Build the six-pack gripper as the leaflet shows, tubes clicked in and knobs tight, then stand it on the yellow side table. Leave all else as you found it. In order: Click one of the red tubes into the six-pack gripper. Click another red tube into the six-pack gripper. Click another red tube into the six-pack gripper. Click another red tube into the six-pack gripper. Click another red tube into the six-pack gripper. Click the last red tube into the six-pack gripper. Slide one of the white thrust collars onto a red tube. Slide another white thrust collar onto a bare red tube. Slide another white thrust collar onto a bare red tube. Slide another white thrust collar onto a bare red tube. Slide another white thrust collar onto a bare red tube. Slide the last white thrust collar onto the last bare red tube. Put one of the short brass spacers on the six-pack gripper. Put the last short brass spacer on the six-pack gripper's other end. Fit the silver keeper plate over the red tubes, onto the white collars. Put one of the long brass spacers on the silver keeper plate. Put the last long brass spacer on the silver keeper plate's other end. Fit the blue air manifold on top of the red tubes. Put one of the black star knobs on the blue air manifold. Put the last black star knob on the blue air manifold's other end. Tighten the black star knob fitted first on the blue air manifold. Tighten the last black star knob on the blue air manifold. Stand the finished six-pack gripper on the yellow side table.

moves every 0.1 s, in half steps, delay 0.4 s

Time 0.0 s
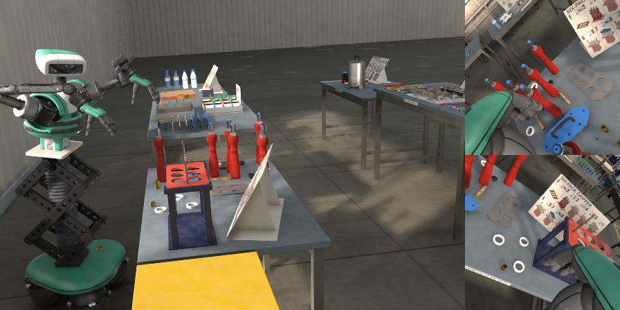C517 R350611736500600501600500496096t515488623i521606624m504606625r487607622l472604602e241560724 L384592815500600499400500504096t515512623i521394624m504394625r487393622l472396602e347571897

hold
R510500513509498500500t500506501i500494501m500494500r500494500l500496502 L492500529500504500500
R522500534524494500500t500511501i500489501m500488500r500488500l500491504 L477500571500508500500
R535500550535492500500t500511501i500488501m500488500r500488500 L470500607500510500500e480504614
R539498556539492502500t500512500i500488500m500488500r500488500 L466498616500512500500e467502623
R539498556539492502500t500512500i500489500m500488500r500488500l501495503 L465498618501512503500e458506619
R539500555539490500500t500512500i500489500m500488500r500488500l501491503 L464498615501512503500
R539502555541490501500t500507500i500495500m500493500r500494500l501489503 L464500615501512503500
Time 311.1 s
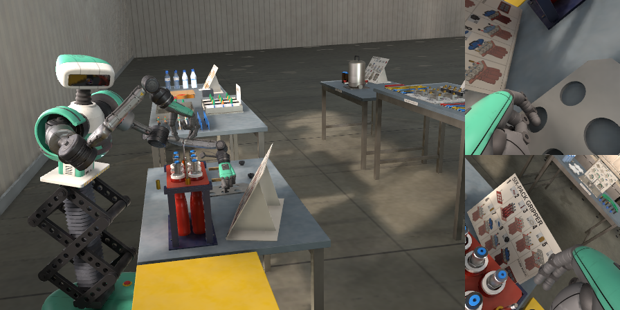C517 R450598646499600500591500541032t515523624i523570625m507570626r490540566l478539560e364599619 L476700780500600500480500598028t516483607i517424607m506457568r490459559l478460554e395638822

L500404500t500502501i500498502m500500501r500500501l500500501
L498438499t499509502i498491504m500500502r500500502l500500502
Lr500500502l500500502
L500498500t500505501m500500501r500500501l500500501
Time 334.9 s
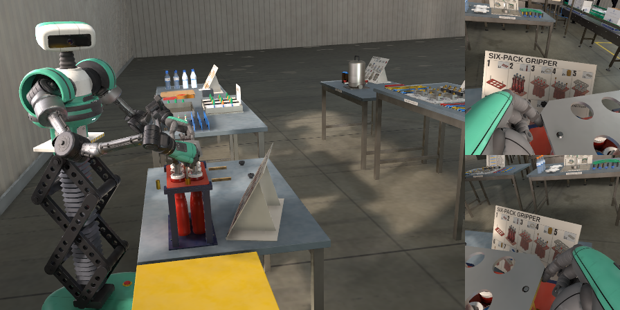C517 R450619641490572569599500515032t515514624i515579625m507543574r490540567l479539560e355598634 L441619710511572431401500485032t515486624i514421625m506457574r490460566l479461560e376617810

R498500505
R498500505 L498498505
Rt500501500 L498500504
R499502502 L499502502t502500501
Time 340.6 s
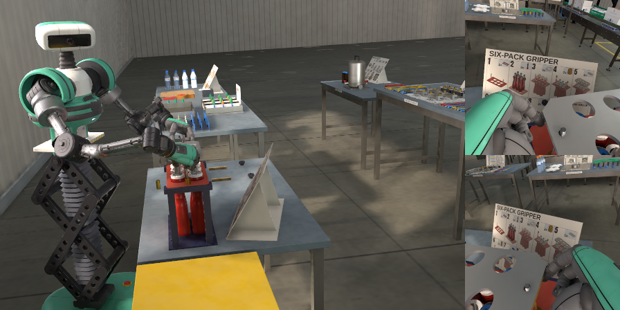C517 R450620642490572569599500515033t514514624i515579625m507543574r490540567l479539560e355599634 L441620710511572431401500485032t514486625i515420625m506457574r490460566l479461560e376617811

Li501501500
Rt502501500 Lt503500500
R499500502
hold
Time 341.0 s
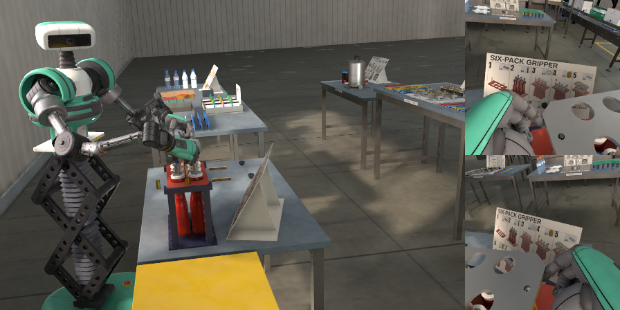C517 R450617642490572569599500515032t514514624i515579625m507543574r490540567l479539560e355598634 L440616711511572432401500484032t513486624i514420625m506457574r490460566l479461560e377616811

R498502504 L497500501t503500500
R498504504 L497504501i501501500
Rt503500501 L497504501t503500500
R498504504i500499500 L497504501
R498506504 L497506501
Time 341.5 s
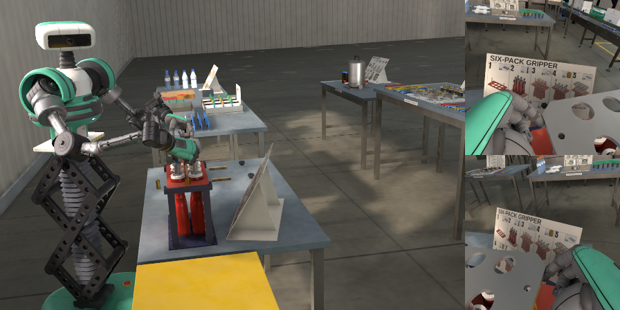C517 R450617642490572569599500515032t514515624i515580625m507543574r490540567l479539560e355598634 L440616711511572432401500485032t514486624i515420625m506457574r490460566l479461560e377616811

R498510504 L499510502t503501500
R498510504 L500510500
R498510504 L500508500
R497506501 L499504497
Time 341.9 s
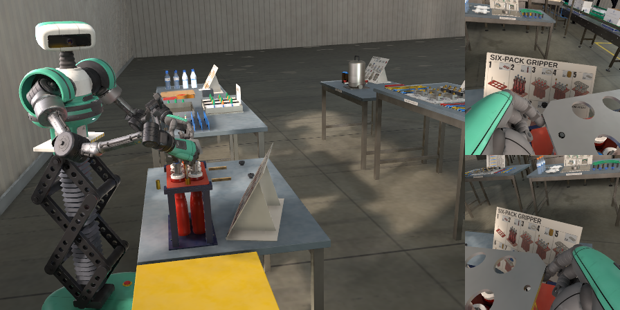C517 R450618642490572569599500515033t515514625i515579625m507543574r490540567l479539560e355598634 L440617711511572431401500485032t515485624i515421625m506457574r490460566l479461560e377616812

R498502499t502500500 L499502497
R499500502t502500499
R499500506i501499500 L497500501t501500500
L498500505
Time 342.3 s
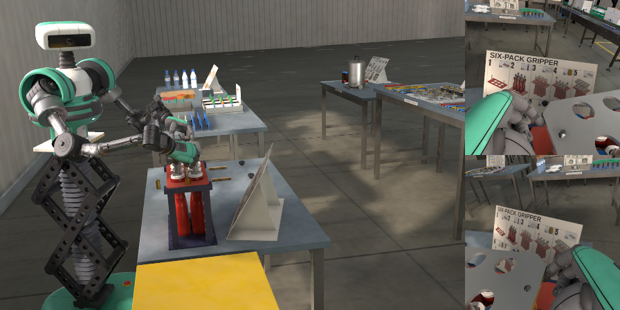C517 R450620642490572569599500515032t515514625i514579625m507543574r490540567l479539560e355599634 L440619711511572432401500485032t516486624i515421625m506457574r490460566l479461560e376616812

R497500507
R498500505i502500501 L498502504i499499500
R498502504 L499504502t499500500
R498508504 L499508502
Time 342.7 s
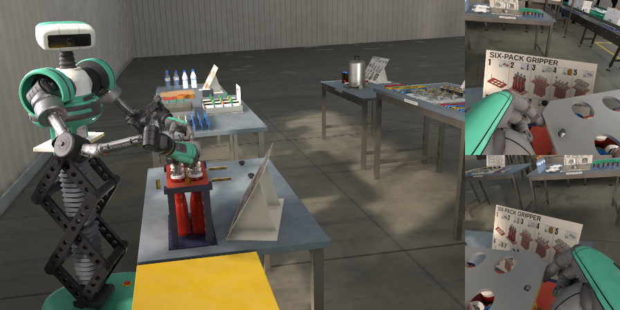C517 R450620642490572569599500515032t515514624i514579625m507543574r490540567l479539560e355599634 L440620711511572431401500485032t516486624i516421625m506457574r490460566l479461560e376617812

R499512506 L499512502
R499516506 L499514502t499500500
R499516506i501498500 L499514502
R498510505 L499510502
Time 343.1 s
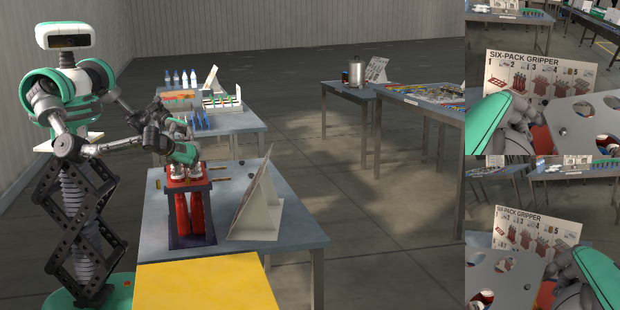C517 R450621642490572569599500514033t516514624i515580626m507543574r490540567l479539560e354600634 L440620711511572431401500485032t516486624i515421625m506457574r490460566l479461560e375617812

Rt499500500
Ri500499499
Rt499500501
hold
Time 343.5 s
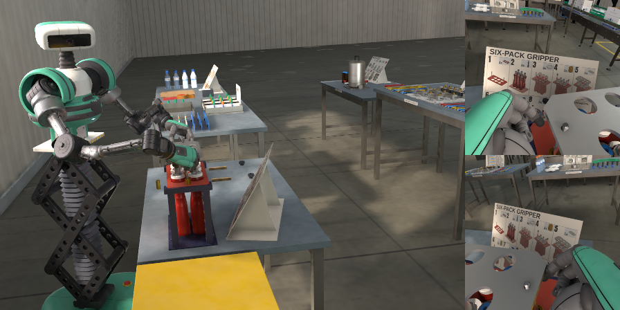C517 R450624643490572569599500514032t516514624i516579626m507543574r490540567l479539560e354600635 L440623711511572432401500485032t515486624i515420625m506457574r490460566l479461560e374618813

R500496500 L500494500
R500486500i500501500 L500486500
R500478500i499501500 L500478500
R499474502t500500499 L499474502
R499474502t501500499 L499474502
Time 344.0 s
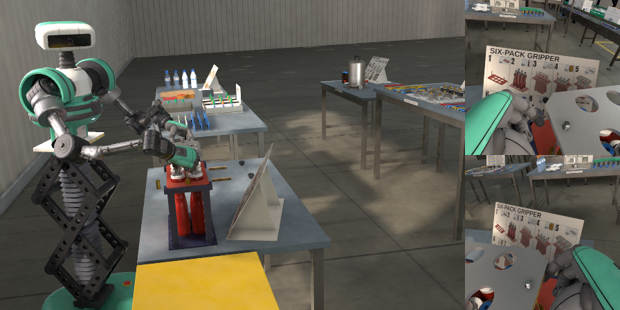C517 R450624643490572569599500515032t515514625i516578625m507543574r490540567l479539560e354600635 L440623711511572432401500485032t515486624i515420625m506457574r490460566l479461560e374618813

R499472502 L500472500
R499474502500500500500i501501501 L498480499
Rt505500501
hold
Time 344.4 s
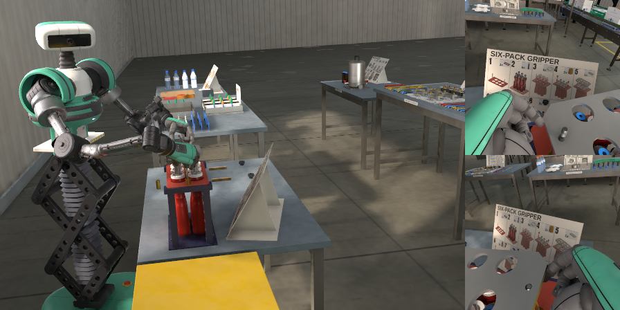C517 R450620643490572569599500515032t512515624i514579625m507543574r490540567l479539560e354600634 L440619711511572432401500484032t514486624i514420625m506457574r490460566l479461560e376617812

Rt507500500i503499500
Rt508500500 L498498504
hold
Rt509500501
